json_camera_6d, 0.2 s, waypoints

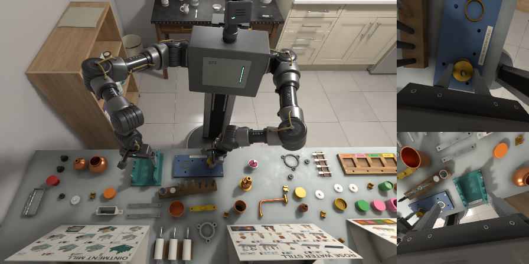R -248 126 907, -1 54 84, -99 -10 6, 110. L 70 157 1128, -27 52 81, -1 -84 54, 43. Base. Camera 1090, 1 -54 -84
{"right": {"position": [-0.248, 0.126, 0.907], "rotation": [-0.116, 0.833, -0.541, -0.993, -0.102, 0.056], "gripper": 0.110}, "left": {"position": [0.070, 0.157, 1.128], "rotation": [-0.963, -0.139, -0.231, -0.009, -0.840, 0.542], "gripper": 0.043}, "base": [0.000, 0.000, 0.000]}

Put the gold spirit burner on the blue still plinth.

{"right": {"position": [-0.248, 0.126, 0.907], "rotation": [-0.116, 0.833, -0.541, -0.993, -0.102, 0.055], "gripper": 0.110}, "left": {"position": [0.071, 0.163, 1.137], "rotation": [-0.965, -0.136, -0.226, -0.008, -0.840, 0.542], "gripper": 0.034}, "base": [0.000, 0.000, 0.000]}
